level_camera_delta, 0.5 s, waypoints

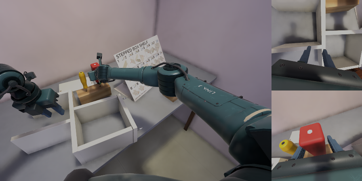R -227 423 612, -45 53 72, 85 0 52, 70. L -313 394 307, 8 97 23, 98 -12 15, 40. Base. Head -22 42. Camera 578, 0 67 74, 100 0 0

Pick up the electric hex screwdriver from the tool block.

R500500501500500500460 L500500500 B500500500
